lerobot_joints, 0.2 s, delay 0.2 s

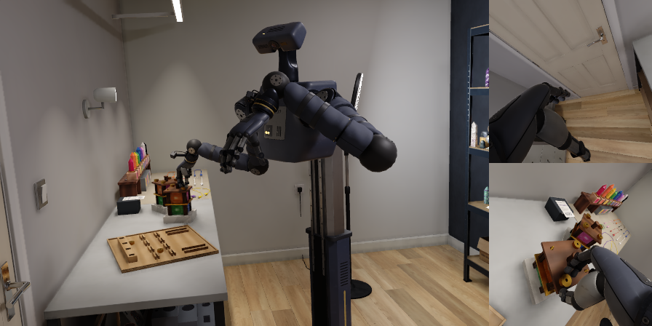R joints -28 26 62 106 13 -81 40, 169 -705 186, -1 -2 -100, 6 -100 2, 29, tips 15 25 124, 24 69 126, 6 69 126, -10 41 64, -22 39 58. L joints 41 63 -13 129 64 -100 40, 456 320 436, 0 0 -100, -100 0 0, 96, tips 15 12 123, 21 -106 124, 4 -106 125, -13 -107 122, -28 -104 102. Torso joints 909. Base. Camera 1071 1307 625, -52 -84 -16, -84 54 -6
{"right_j1.pos": -27.9, "right_j2.pos": 25.7, "right_j3.pos": 62.4, "right_j4.pos": 105.9, "right_j5.pos": 13.4, "right_j6.pos": -81.2, "right_j7.pos": 40.5, "right_grip.pos": 30, "right_thumb_x.pos": 15.3, "right_thumb_y.pos": 24.8, "right_thumb_z.pos": 124.2, "right_index_x.pos": 24.0, "right_index_y.pos": 68.9, "right_index_z.pos": 125.6, "right_middle_x.pos": 6.3, "right_middle_y.pos": 68.9, "right_middle_z.pos": 125.5, "right_ring_x.pos": -10.3, "right_ring_y.pos": 41.5, "right_ring_z.pos": 63.8, "right_little_x.pos": -21.7, "right_little_y.pos": 39.2, "right_little_z.pos": 57.6, "left_j1.pos": 40.6, "left_j2.pos": 63.4, "left_j3.pos": -12.8, "left_j4.pos": 128.6, "left_j5.pos": 63.9, "left_j6.pos": -100.2, "left_j7.pos": 40.2, "left_grip.pos": 100, "left_thumb_x.pos": 15.0, "left_thumb_y.pos": 12.0, "left_thumb_z.pos": 123.1, "left_index_x.pos": 21.1, "left_index_y.pos": -105.7, "left_index_z.pos": 124.2, "left_middle_x.pos": 4.0, "left_middle_y.pos": -106.2, "left_middle_z.pos": 125.3, "left_ring_x.pos": -12.6, "left_ring_y.pos": -106.9, "left_ring_z.pos": 121.5, "left_little_x.pos": -28.2, "left_little_y.pos": -104.4, "left_little_z.pos": 102.2, "t1.pos": 909.2, "forward.pos": 0.0, "left.pos": 0.0, "turn_left.pos": 0.0}

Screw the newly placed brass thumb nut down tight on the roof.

{"right_j1.pos": -44.1, "right_j2.pos": 30.3, "right_j3.pos": 68.0, "right_j4.pos": 95.9, "right_j5.pos": 59.1, "right_j6.pos": -60.4, "right_j7.pos": -11.5, "right_grip.pos": 31, "right_thumb_x.pos": 15.6, "right_thumb_y.pos": 25.1, "right_thumb_z.pos": 124.3, "right_index_x.pos": 24.0, "right_index_y.pos": 68.7, "right_index_z.pos": 125.5, "right_middle_x.pos": 6.3, "right_middle_y.pos": 69.0, "right_middle_z.pos": 125.5, "right_ring_x.pos": -10.3, "right_ring_y.pos": 40.0, "right_ring_z.pos": 65.7, "right_little_x.pos": -21.3, "right_little_y.pos": 38.9, "right_little_z.pos": 58.3, "left_j1.pos": 40.7, "left_j2.pos": 63.3, "left_j3.pos": -12.9, "left_j4.pos": 128.5, "left_j5.pos": 63.8, "left_j6.pos": -100.2, "left_j7.pos": 40.1, "left_grip.pos": 100, "left_thumb_x.pos": 15.0, "left_thumb_y.pos": 12.0, "left_thumb_z.pos": 123.1, "left_index_x.pos": 21.1, "left_index_y.pos": -105.7, "left_index_z.pos": 124.2, "left_middle_x.pos": 4.0, "left_middle_y.pos": -106.2, "left_middle_z.pos": 125.3, "left_ring_x.pos": -12.6, "left_ring_y.pos": -106.9, "left_ring_z.pos": 121.5, "left_little_x.pos": -28.2, "left_little_y.pos": -104.4, "left_little_z.pos": 102.2, "t1.pos": 909.4, "forward.pos": 0.0, "left.pos": 0.0, "turn_left.pos": 0.0}
